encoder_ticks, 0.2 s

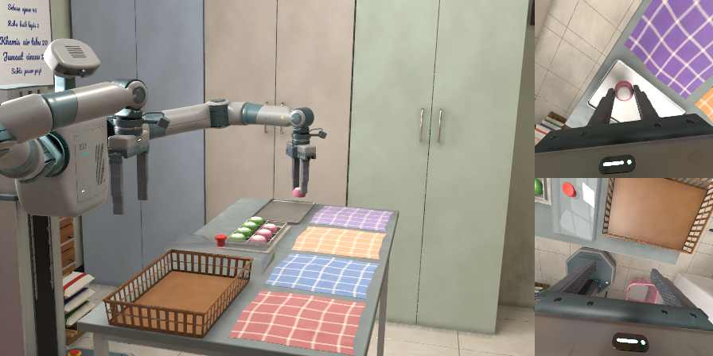R joints 131 66 -104 130 -62 98 -116, 403 -332 202, 0 0 -100, 0 -100 0, 128. L joints 101 51 -100 71 -83 91 -119, 692 469 72, 0 0 -100, 66 -75 0, 44. Torso joints 561. Base. Camera 1005 -1646 569, -20 96 -21, 98 20 2
3534,2800,869,3532,1338,3159,731,128,3195,2628,910,2861,1099,3078,696,44,561,0,0,2048

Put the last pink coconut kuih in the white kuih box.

3534,2800,869,3532,1338,3159,731,128,3198,2614,917,2914,1102,3080,764,43,561,0,0,2048
